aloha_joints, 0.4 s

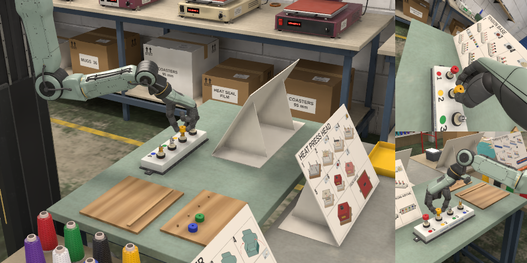R joints -25 -3 108 19 -73 -32, 457 265 96, 0 0 -100, 55 84 0, 18, tips 18 38 148, 32 75 150, 8 76 150, -13 49 74. Torso joints 836. Base. Camera 1587 -1248 988, -52 74 -43, 82 57 -2
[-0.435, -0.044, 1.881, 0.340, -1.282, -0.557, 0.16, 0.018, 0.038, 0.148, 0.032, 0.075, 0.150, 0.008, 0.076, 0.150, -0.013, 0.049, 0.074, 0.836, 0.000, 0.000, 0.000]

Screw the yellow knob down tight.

[-0.554, -0.094, 1.934, 0.041, -1.196, -0.056, 0.02, 0.022, 0.063, 0.139, 0.029, 0.062, 0.145, 0.008, 0.062, 0.145, -0.013, 0.050, 0.070, 0.836, 0.000, 0.000, 0.000]
